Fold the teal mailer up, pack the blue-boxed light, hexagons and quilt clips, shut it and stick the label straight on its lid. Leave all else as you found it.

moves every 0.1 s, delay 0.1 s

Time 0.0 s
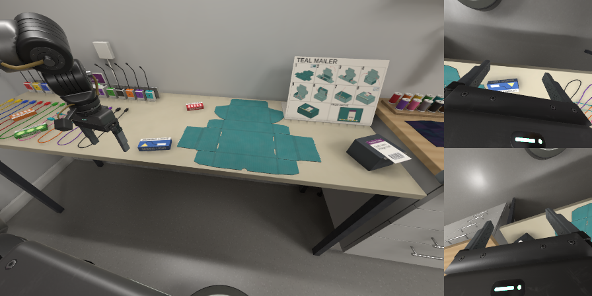C543 R625571300500600500404500528110e634492237 L412595354500600500404500527110e372519309 E516543

hold
R500499500 L500499500
R500496500e500496500 L500496500e500496500
R500491500e500491500 L500491500e500491500
R500487499e500487500 L500487500e500487500
R500483499e500483500 L500483499e500483500
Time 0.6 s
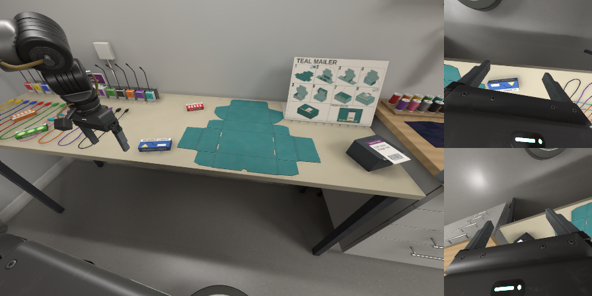C543 R625571300500600500404500528110e634491237 L412594354500600500404500527110e372518309 E516543

R500480500e500480500 L500479499e500480500
R500476500e499477500 L500476500e500477500
R500473500e498476499 L500473500e501476499
R500474500e498477499 L500475500e500477499
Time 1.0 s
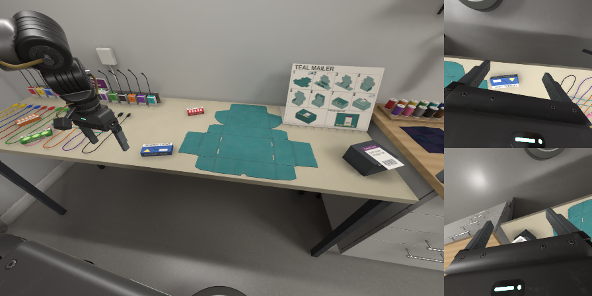C543 R625571300500600500404500528110e633490237 L412594354500600500404500527110e372517309 E516543

R500478500e500479500 L500478500e500479500
R500480500e501479500 L500480500e500480501
R500480500e501478500 L500479500e500478500
R500479500e500478500 L500478500e500477500
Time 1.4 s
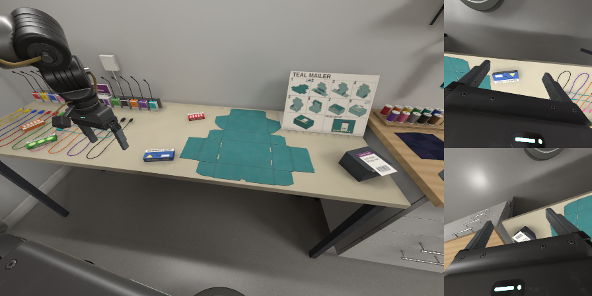C543 R625570300500600500404500527110e633491237 L412593354500600500404500527110e372518309 E516543

R500477500e500478500 L500477500e500478500
R500478500e500479500 L500478500e500479500
R500480500e500479500 L500480500e500479500
R500479500e500479500 L500479500e500479500
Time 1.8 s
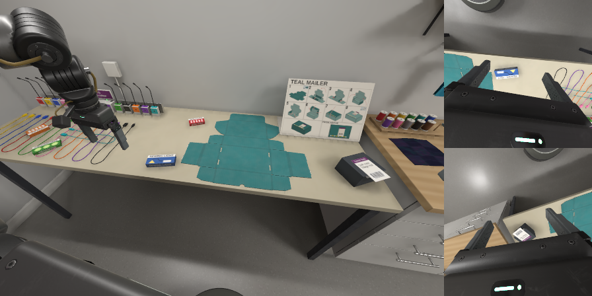C543 R625570300500600500404500528110e633491237 L412593354500600500404500527110e372518309 E516543

R500478500e500478500 L500478500e500479500
R500477500e500478500 L500478499e500478500
R500479499e500478500 L500479499e500478500
R500478500e500478500 L500477500e500478500
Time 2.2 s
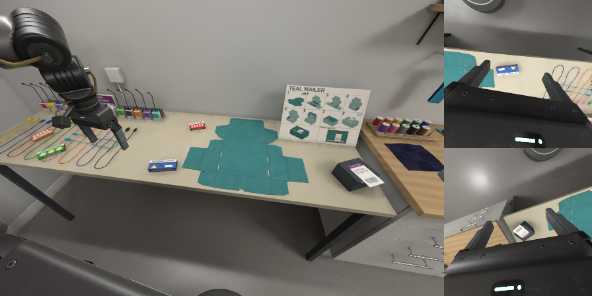C543 R625570300500600500404500528110e633491237 L412593354500600500404500527110e372518308 E516543

R500479500e500479500 L500479500e500479500
R500479500e500479500 L500479500e500479500
R500479500e500479500 L500479500e500479500
R500479500e501479500 L500479500e500479500
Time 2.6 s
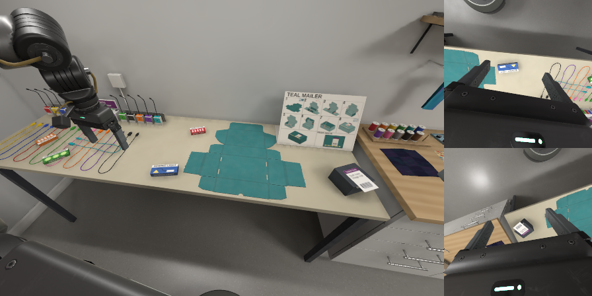C543 R625570300500600500404500528110e633490237 L412593354500600500404500527110e372517308 E516543

R500479500e501479500 L500479500e500478500
R500479499e500479500 L500479500e500478500
R500479500e500479500 L500479500e500479500
R500478500e500478500 L500478500e500479500
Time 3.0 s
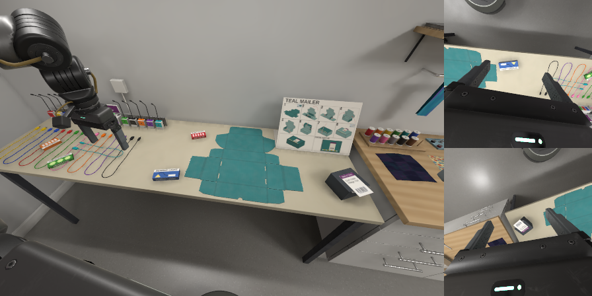C543 R625570300500600500404500528110e633491237 L412593354500600500404500527110e372518308 E516543

R500478500e500478500 L500478500e500478500
R500477500e500478500 L500477500e500478500
R500478500e500478500 L500478499e500479500
R500479500e500478500 L501479499e500479500
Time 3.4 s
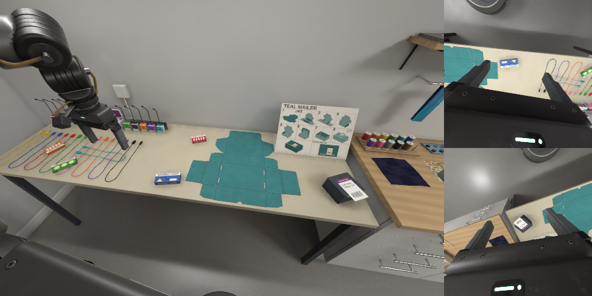C543 R625570300500600500404500528110e633490237 L412593354500600500404500527110e372517308 E516543

R500480499e501479500 L500480500e500479500
R500483499e502481500 L500483500e500480501
R501487500e503484501 L500486500e499483501
R501491500e502489501 L500491500e499488501
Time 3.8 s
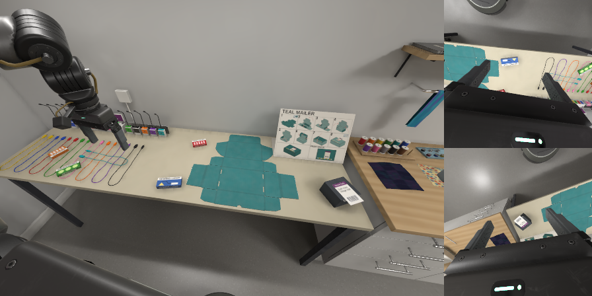C543 R625570299500600500404500528110e633490237 L412593354500600500404500527110e372517309 E516543

R500495500 L500495500
hold
hold
hold
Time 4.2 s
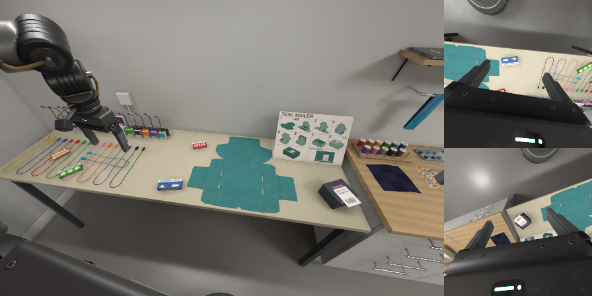C543 R625572300500600500404500528110e634492237 L412595354500600500404500527110e372519309 E516543

hold
hold
E490507
E469523
E445540
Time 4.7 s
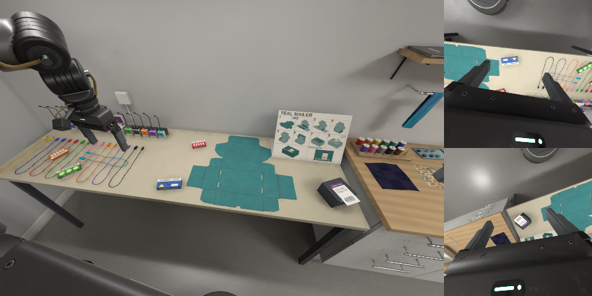C543 R625571300500600500404500527110e634492238 L412595353500600500404500527110e372519308 E516543

E435548
E447539
hold
hold
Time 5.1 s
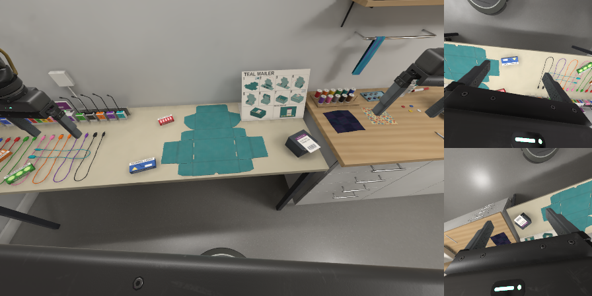C553 R605569330500600500400500503110e629489272 L385592329500600500400500503110e357516276 E502554

hold
hold
hold
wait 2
B504500501
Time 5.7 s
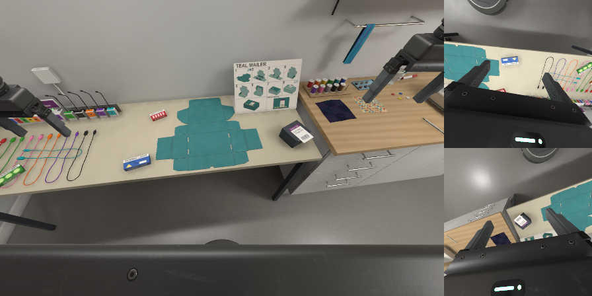C555 R602568333500600500400500500110e628489275 L383591326500600500400500500110e356515272 E500555

B514500504
B528500508
B541500513
B552501516
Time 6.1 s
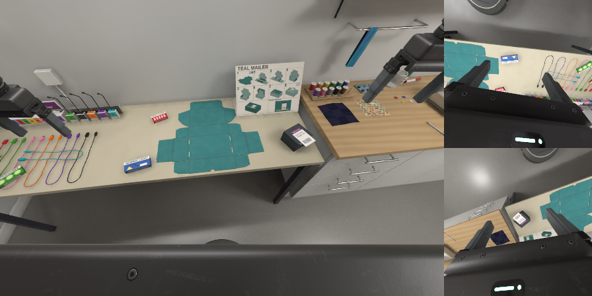C554 R602568333500600501400500500110e628489276 L383591327500600501400500500110e356516273 E500555

B560501518
B565501518
B565501518
B565501519
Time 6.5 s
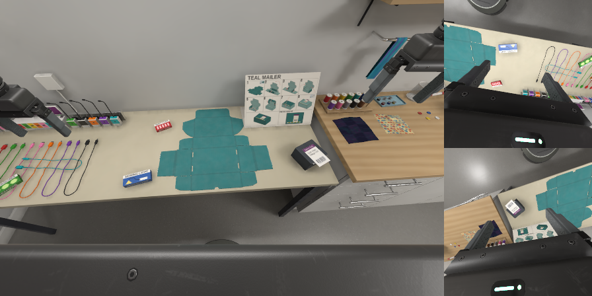C555 R602568333500600500400500500110e628489270 L383591326500600500400500500110e357515269 E500555

B559501518
B553501515
B542501513
B531500508
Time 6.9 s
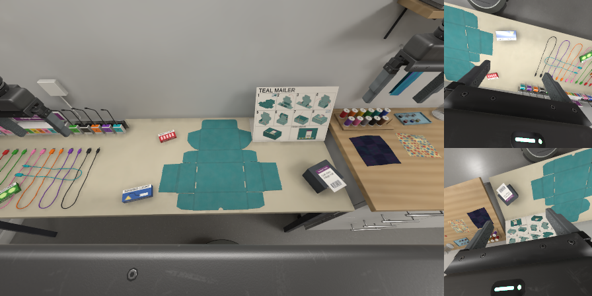C555 R602568333500600500400500500110e627489275 L383591326500600500400500500110e356515271 E500555

B516500504
hold
hold
hold
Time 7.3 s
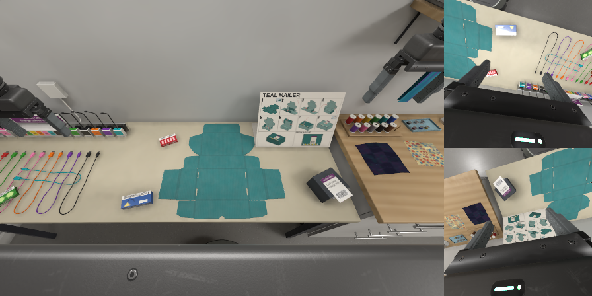C555 R602569332500600499400500500110e628489274 L383592326500600499400500500110e356515270 E500555

hold
hold
hold
hold
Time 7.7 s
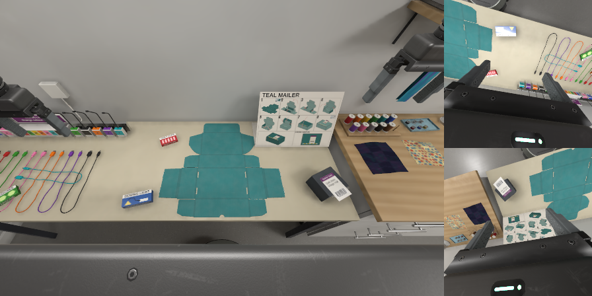C554 R602568333500600500400500500110e628489276 L383591326500600500400500500110e356515273 E500555

hold
hold
hold
hold
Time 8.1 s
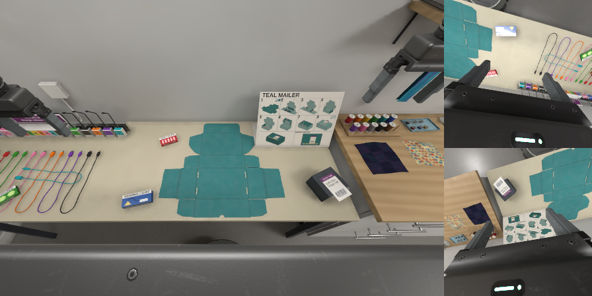C554 R602568333500600500400500500110e627489276 L383591326500600500400500500110e356515273 E500555

L500501503
L500502505501501501500
L501504508502502502500
L503505511502502503500e503503511
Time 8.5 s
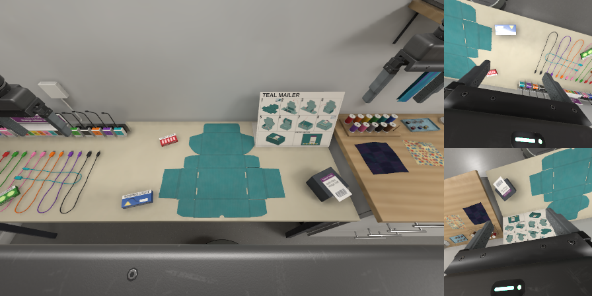C555 R602568333500600500400500500110e628489275 L383592327499600501400499501110e357515272 E500555

L504507516503503503500e505504515
L505510522504504504500e506505518
L507514527505504504500e507506520
L510517529506505504500e508510523
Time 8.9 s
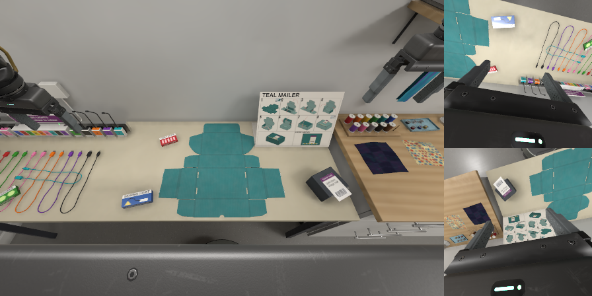C554 R602568333500600500400500500110e627489276 L384595335494600506400494505110e358517279 E500555

L513519532507506504500e509513525
L517521533507506504500e510516528
L521525534508507503500e512519530
L526529535508507503500e511525530
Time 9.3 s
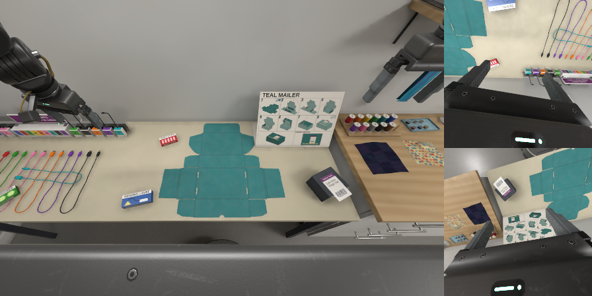C555 R602568333500600500400500500110e627489275 L390604348489598515402487513110e362521289 E500555

L530532535509506501500e512529529
L534536533509506500500e514533529
L537538530509505499500e514538527
L540540527509504498500e514543525
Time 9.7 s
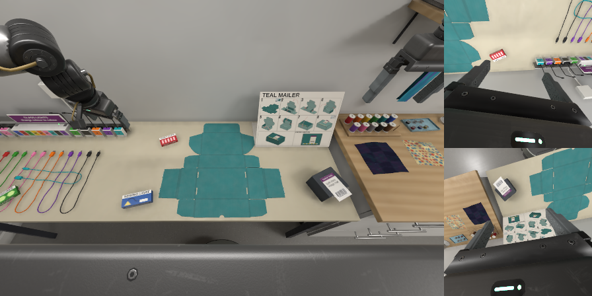C555 R602568333500600500400500500110e627489275 L403618362489596527403484520110e368533302 E500555

L542541523509503496500e515544522
Re500501501 L542541518509502495500e514547517
L541542513508500495500e514550513
L540541509507499495500e515551510
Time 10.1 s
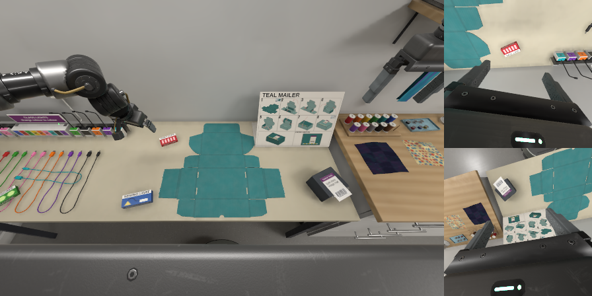C555 R602568333500600500400500500110e628489275 L420635371495592539403486521110e374551311 E500555

L538540505507497494500e516549506
L534538501506496494500e514549501
L530535498505495494500e513545498
L526533495504494495500e512544495
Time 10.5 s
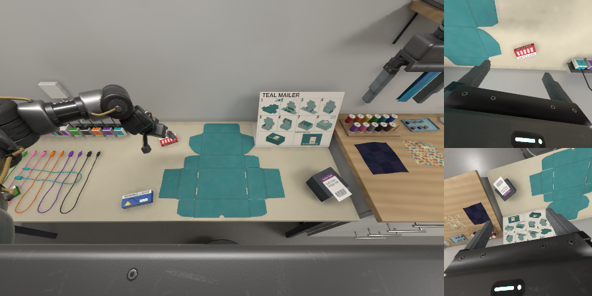C555 R602568333500600500400500500110e628489275 L433649373499589545402491516110e381571314 E500555

L521530494503494496500e511540493
L518527492502494496500e510536492
L514523492502494497500e508530491
L511520492501494497500e507525492
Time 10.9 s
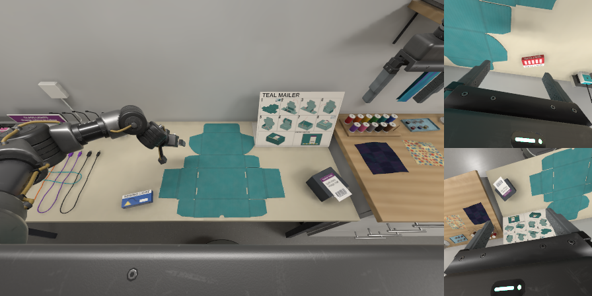C555 R602568333500600500400500500110e628489276 L444663370501587549400497506110e386587312 E500555

L507515493501495498500e505520492
L505511495e504515494
L504507497500498499500
hold
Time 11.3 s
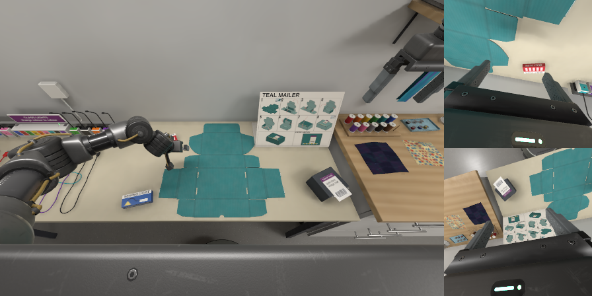C555 R602568333500600500400500500110e628489276 L447669368500587550400500500110e388596309 E500555

hold
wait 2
R501500499
R505499499501500500500
R511499498502500501500
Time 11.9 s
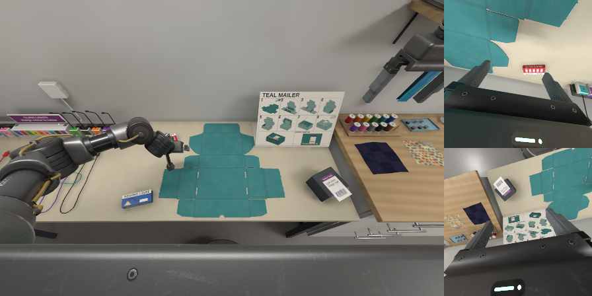C555 R602568333500600500400500500110e628489275 L447670368500587550400500499110e389597309 E500555

R516499496503501502500e510502485
R521500494504501503500e513503479
R524501492505500503500e516505476
R527503490505500503500e520510473
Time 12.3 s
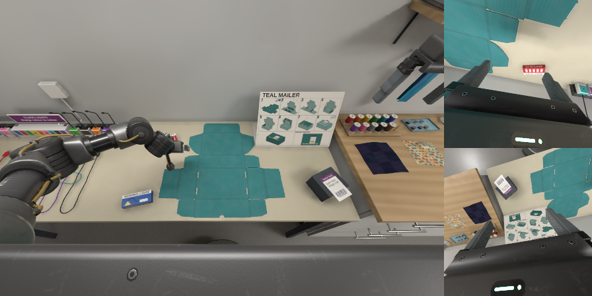C555 R608568331498600504400498501110e632490269 L447670368500587550400500499110e389597309 E500555

R528505489506500504500e522513470
R529509488507500505500e524518467
R528512488507499506500e525522467
R526517487507497507500e525528467
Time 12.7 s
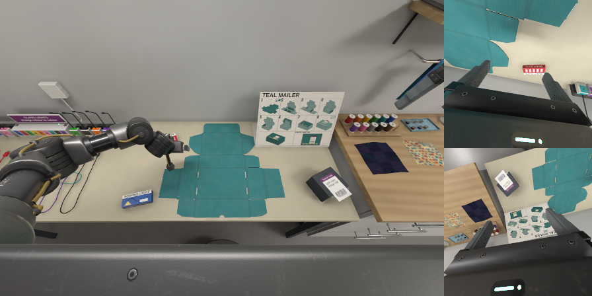C555 R620570327491599513400491500110e641495257 L447670368500587550400500499110e389597309 E500555

R521522488508496507500e525533468
R514527491509495508500e524539471
R507531494509493509500e523544476
R499534498509491509500e521547482
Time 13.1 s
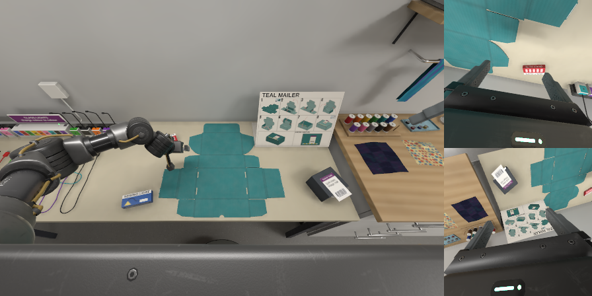C555 R628579323480595523402481493110e651509244 L447670368500587550400500499110e389597309 E500555

R490536503510490509500
R480536508510488509500e516552497
R471535512511486508500e513554504
R462533515512483508500e508553513
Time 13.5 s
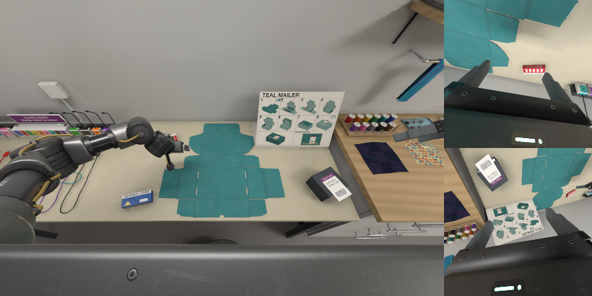C554 R625593323463587532408470476110e659530239 L447670368500587550400500499110e389597309 E500555

R454528519512482507500e506549520
R447523520512481506500
R443518521513480505500e499541531
R440513520513479504500e495534535
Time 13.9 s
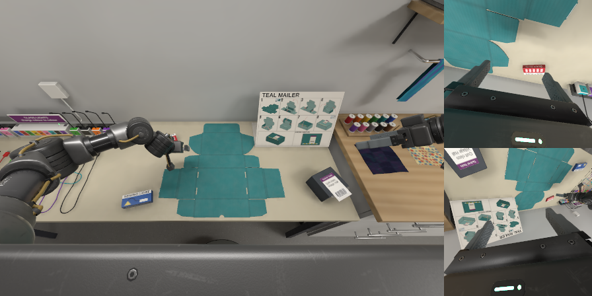C555 R607605331446577534421468448110e662551247 L447670368500587550400500499110e389597309 E500555

R439507519514479502500e492525540
R440504515514480501500e490519542
R442501512513480500500e488513541
R446499509512481499500e487506540
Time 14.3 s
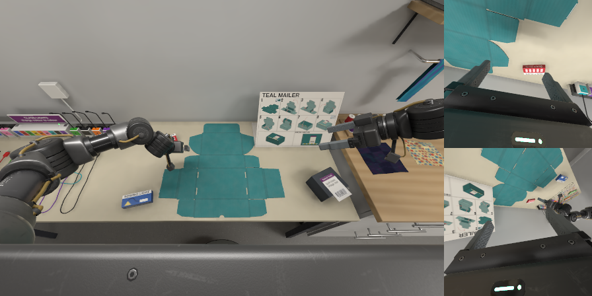C555 R582610338433568530442478422110e659563263 L447670368500587550400500499110e389597309 E500555

R450497506512482498500e486500539
R456496504512483497500e486497535
R462496502511485497500e486494532
R467497500509487497500e487494527
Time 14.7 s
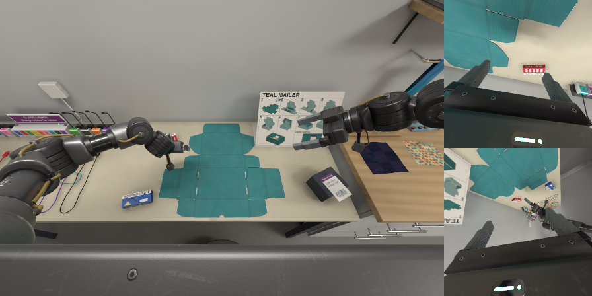C555 R561609341428566523465494406110e653564279 L447670368500587550400500499110e389597309 E500555

R473497499508488497500e488494523
R478498499507490497500e489493520
R483498499506492497500e491492516
R488498499504494498500e493494512
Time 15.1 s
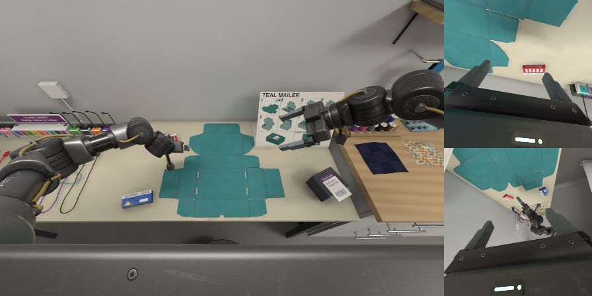C555 R549608341428567518482507402110e648561290 L447670368500587550400500499110e389597309 E500555

R493499499502497499500e496496507
R497500499501499500500
hold
hold
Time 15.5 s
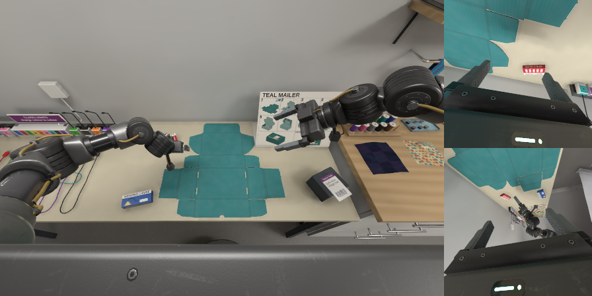C555 R545607341428567517488512401110e646559293 L447670368500587550400500499110e389597309 E500555

hold
R499502501 L500501500500500500478
R494512503499499498500 L499507500
R489524505499499497500 L499515499500500500460
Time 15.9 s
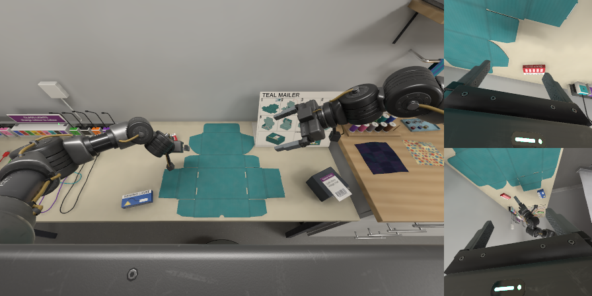C555 R545608341428567517488512401110e646559293 L447670368500587550400500499110e389597309 E500555

R484535507498499496500 L499523500500500500469
R480542509498499496497 L499527500501500500461
R479546510498498496500 L499529500
R479546509498498496496 L499527500501500500468
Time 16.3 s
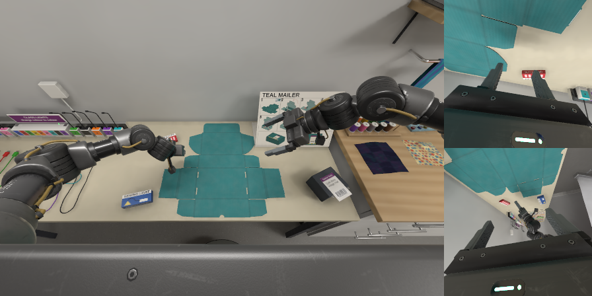C555 R539621344431571514490510401110e639565301 L447678368500587550400500499054e389601307 E500555

R479545508498499495500e473519522 L500524499e505507498
R479545508498499495500e471519521 L501520499500501500470
R480544509499499495500e470520519 L500517500
R480546509498499495500e468522518 L499515500500500500500
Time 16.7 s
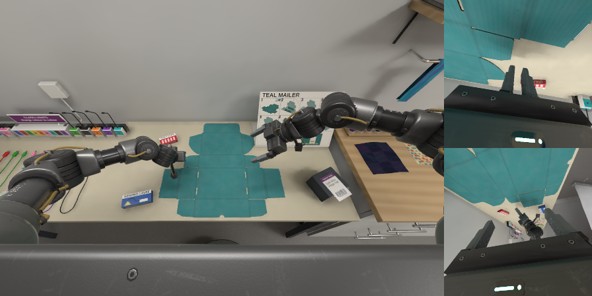C555 R530640348435576510493507400106e628574310 L447689368500586550400500500008e391605305 E500555

R479546509498499495500e467522516 L500510499
R479545510498498496497e465521515
R479545509499498496500
R480545509499499495500 L500499500
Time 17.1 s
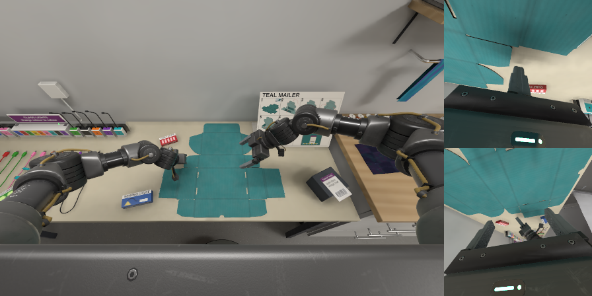C555 R522659352440580506496504400106e614583317 L446693368500586550400500500000e392606305 E500555

R479545509498499495500
R480544509498499495500
R480543509499499495500
R481541508499499496497
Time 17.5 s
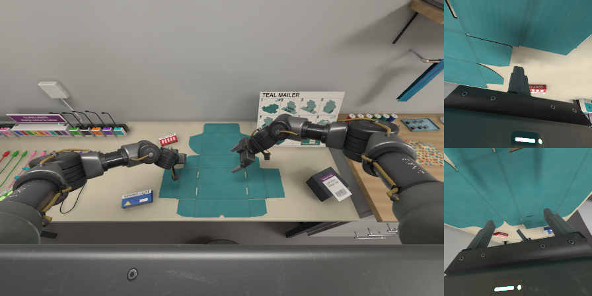C555 R513678355445584502499502400103e597592321 L446693368500586550400500500000e392606305 E500555

R485533507499499497500
R489527505499499497500
R494518503
R498513500
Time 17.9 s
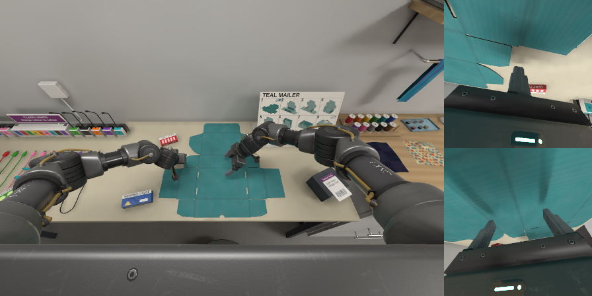C555 R507692358450586499501500400100e580599322 L447693368500586550400500500000e393606305 E500555

R501509500
R501509500
R500509500
R500509500
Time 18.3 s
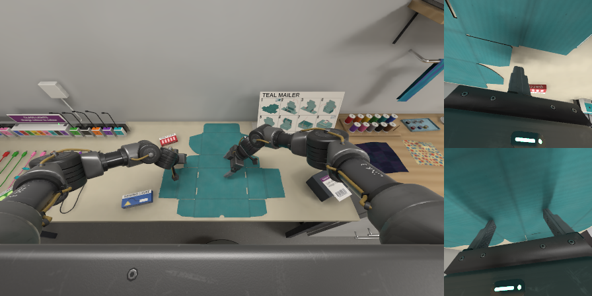C555 R506697359450587499501500400100e576602321 L446693368500586550400500500000e392606305 E500555

hold
hold
hold
hold
